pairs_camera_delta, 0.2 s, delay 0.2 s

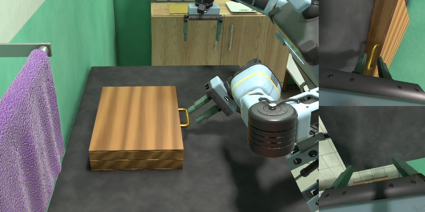R 159 -260 1384, -1 85 52, -100 0 -2, 110. L 110 25 1106, -78 55 31, -63 -65 -43, 31. Base. Camera 680, 0 -85 -53

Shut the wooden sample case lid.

R: position x=+0 y=+0 z=+0 | L: position x=+28 y=-9 z=-62 rotation rx=+0.5 ry=+6.5 rz=-10.6 grip=+34 | base forward=+0 left=+0 turn_left=+0.0
